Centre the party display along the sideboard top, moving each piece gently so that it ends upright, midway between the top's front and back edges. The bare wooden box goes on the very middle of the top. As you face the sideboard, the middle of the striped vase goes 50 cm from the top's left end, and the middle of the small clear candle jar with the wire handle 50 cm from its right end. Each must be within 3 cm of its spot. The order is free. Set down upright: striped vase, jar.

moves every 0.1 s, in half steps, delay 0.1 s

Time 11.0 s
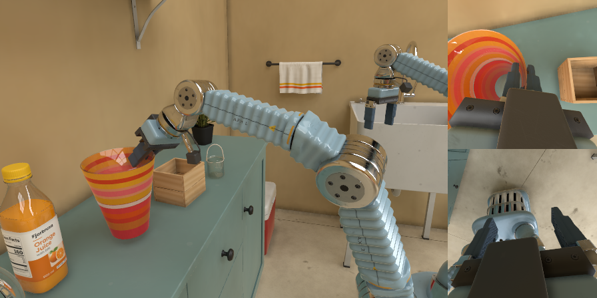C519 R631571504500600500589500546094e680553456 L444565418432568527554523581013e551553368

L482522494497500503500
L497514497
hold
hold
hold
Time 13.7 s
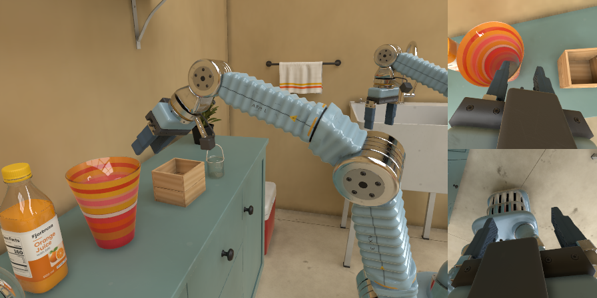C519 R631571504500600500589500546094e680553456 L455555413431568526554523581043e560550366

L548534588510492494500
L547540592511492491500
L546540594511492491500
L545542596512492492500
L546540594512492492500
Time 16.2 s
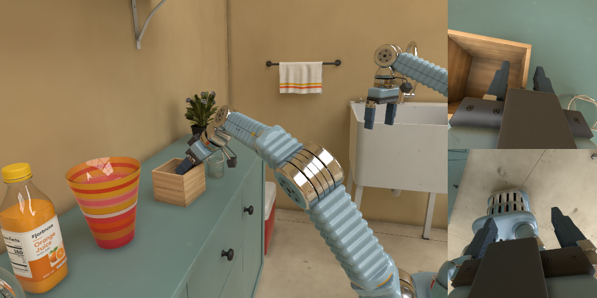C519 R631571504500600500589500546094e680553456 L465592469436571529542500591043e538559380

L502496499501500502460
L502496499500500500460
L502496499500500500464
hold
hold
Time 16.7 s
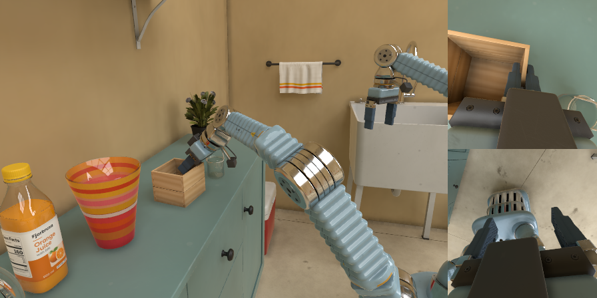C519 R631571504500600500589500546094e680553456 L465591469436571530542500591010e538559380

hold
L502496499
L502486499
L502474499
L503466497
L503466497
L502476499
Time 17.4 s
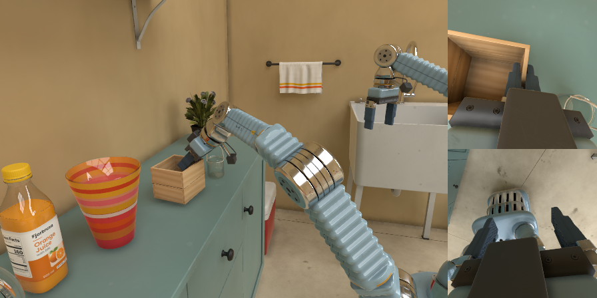C519 R631571504500600500589500546094e680553456 L465588469436571530542500591010e538559380

hold
hold
hold
L481496490500494500500
L456496480500490500500
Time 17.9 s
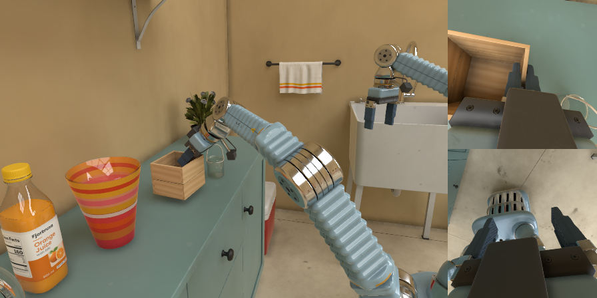C519 R631571504500600500589500546094e680553456 L465585469436571530542500591010e538559381

L433498471500486500500
L425498464498484501500
L434510469498486501500
L452520478500490503500
L473524487501494502500
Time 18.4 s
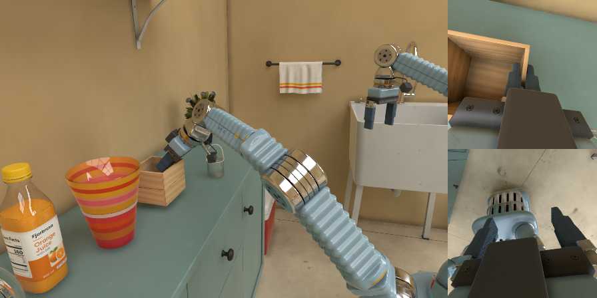C519 R631571504500600500589500546094e680553456 L449587461433571522531500595010e532564384

L492520494
L502510499
L503502497
hold
hold
hold
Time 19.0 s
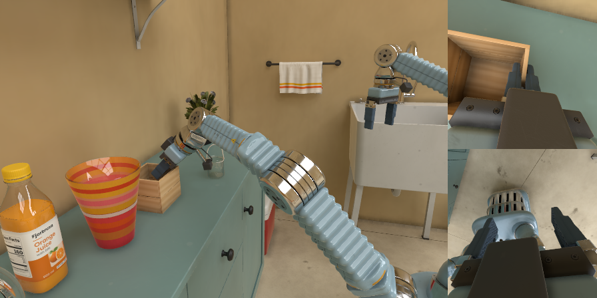C519 R631571504500600500589500546094e680553456 L446591460432571521529500596010e531564384

L502498499500500500522
hold
hold
hold
L510486497
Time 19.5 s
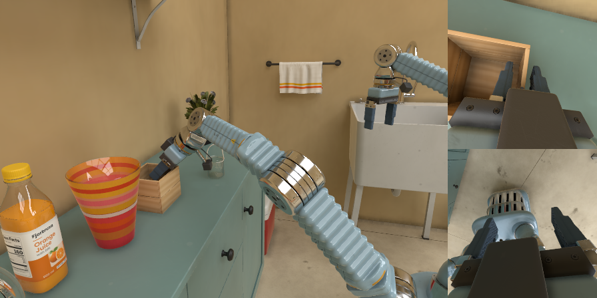C519 R631571504500600500589500546094e680553456 L446592460432571521529500596032e531564384

L525470492
L542452488
L554442483
L561438482500500500540
L567438483500500500540
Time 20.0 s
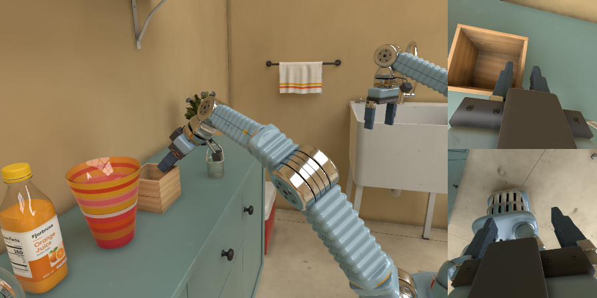C519 R631571504500600500589500546094e680553456 L455583458432571521529500596032e536561381

L576446490501506502540
L589458503501514502539
L598476519503520503500
L601494538502524506500
L597508549502526506500
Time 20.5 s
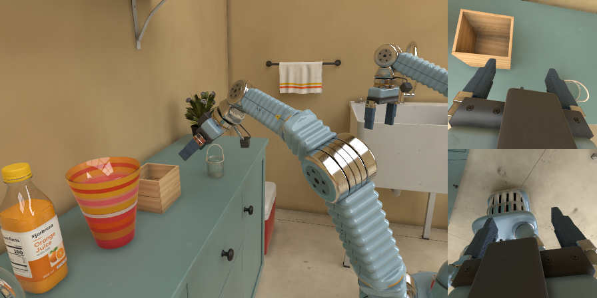C519 R631571504500600500589500546094e680553456 L476573459433569529539499592086e549553374

L590518560503528503500
L579526564503528503500
L567532566504526505500
L549532561503522503500
L533528551503516503500
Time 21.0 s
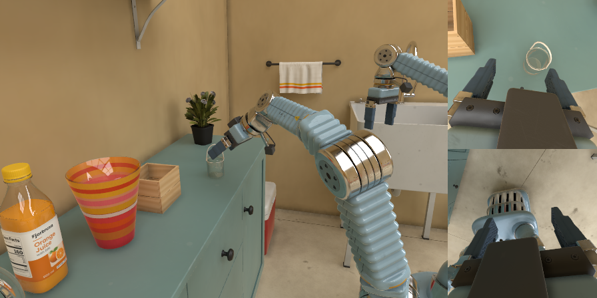C519 R631571504500600500589500546094e680553456 L496579475439565545559500581086e555551372

L519520534501510502500
hold
hold
hold
hold
L489510509
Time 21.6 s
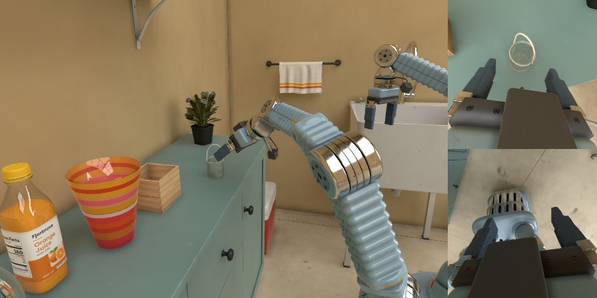C519 R631571504500600500589500546094e680553456 L499583481441564549564500577086e552552375

L476524521e464514520
L465536530e452520527
L461540531e454524529
L462540532500502500500e456526532
L462538530
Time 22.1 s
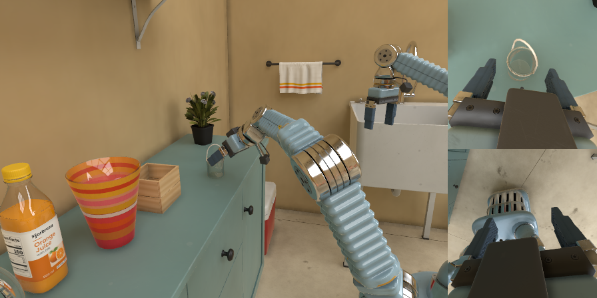C519 R631571504500600500589500546094e680552456 L493590486441564549564500577086e544556379

L470530523
L480520517501500502500
L491508508
hold
hold
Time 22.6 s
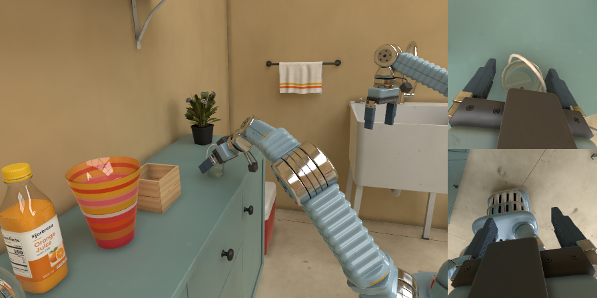C519 R631571504500600500589500546094e680553456 L486598492441564549564500577086e537560385

L502496499500500500460
L502496499500500500460
L502496499500500500460
L502496499500500500460
L502496499500500500460
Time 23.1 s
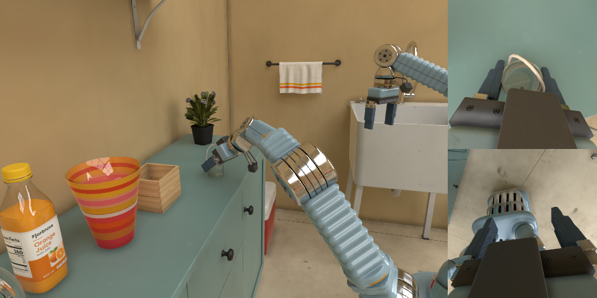C519 R631571504500600500589500546094e680553456 L486598492441564549564500577059e537560385

L502496499500500500490
L502496499500500500490
L502486499500500500490
L502474499
L502466499
L502468499
L502478499
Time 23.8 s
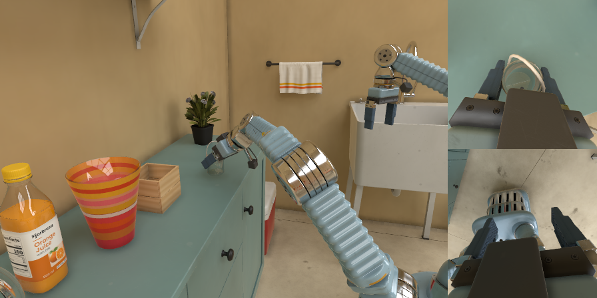C519 R631571504500600500589500546094e680553456 L486594492442565549564500577058e537560385

hold
hold
hold
L479496500501496502500
L456496501501492502500
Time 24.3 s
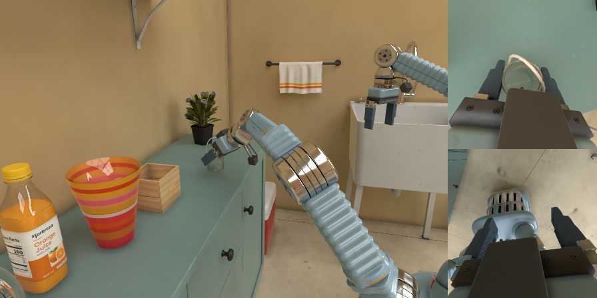C519 R631571504500600500589500546094e680553456 L486592492441564549564500577058e538560385

L430496502500488500500
L418494502500486500500
L412496502500484500500
L415500502501484502500
L433510502501488502500
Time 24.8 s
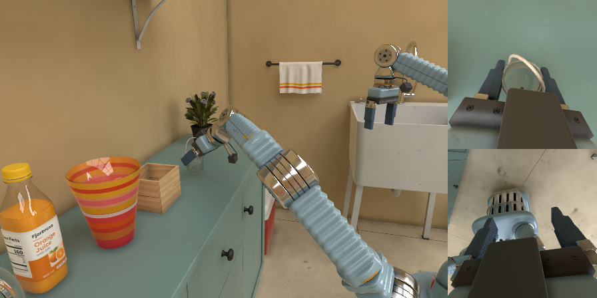C519 R631571504500600500589500546094e680553456 L466592493436565542555500584058e531566393

L450520500501492502500e476528521
L476522500
L490520498
L502510499
hold
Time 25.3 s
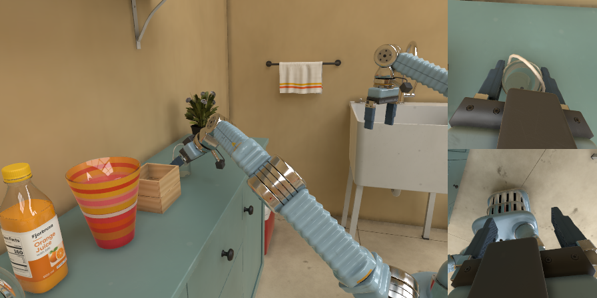C519 R631571504500600500589500546094e680553456 L457597493434564539551500586058e526571397

L502496499500498500500
hold
hold
L502496499500500500522
hold
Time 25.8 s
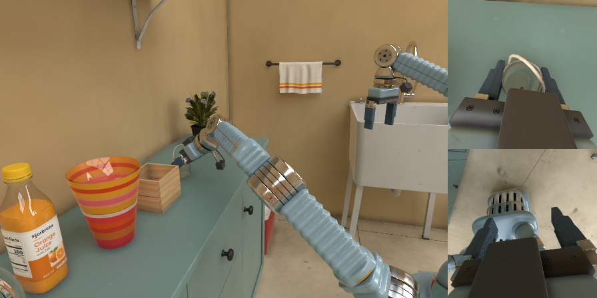C519 R631571504500600500589500546094e680553456 L457598493434564538550500587058e526571397

hold
hold
L510488494
L524476488
L539460478
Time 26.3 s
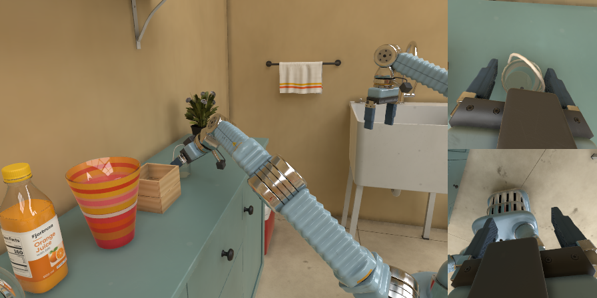C519 R631571504500600500589500546094e680553456 L458597492434564538550500587080e527571397

L551450470
L555444466
L557442465
L557442465
L557442465
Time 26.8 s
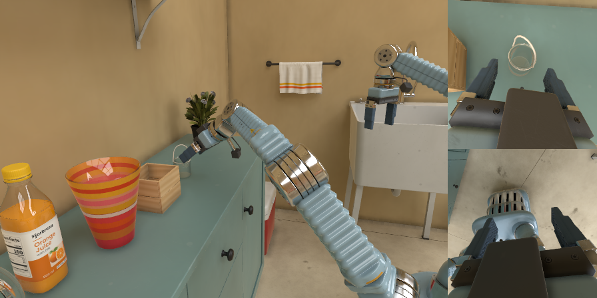C519 R631571504500600500589500546094e680553456 L471584485434564539550500587080e535563389

L552448469
L542458475
L527472485
L512486492
hold
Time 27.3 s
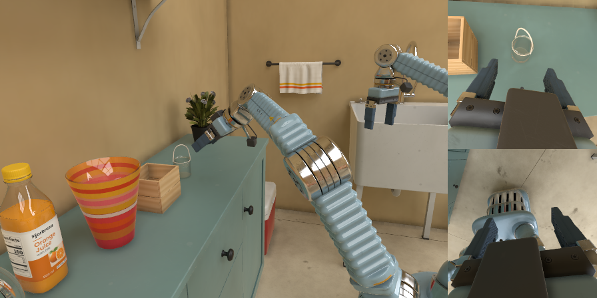C519 R631571504500600500589500546094e680553456 L481574479434564538550500587080e542557382

hold
L502496499
hold
hold
hold
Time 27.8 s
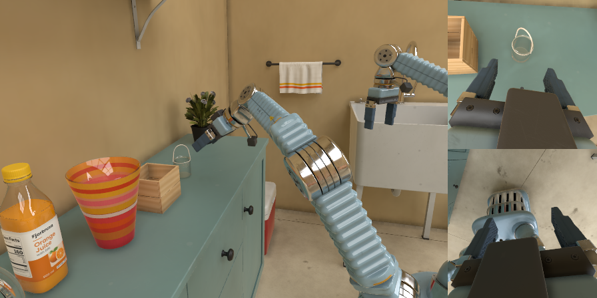C519 R631571504500600500589500546094e680553456 L481574479434564538550500587080e543557382

hold
hold
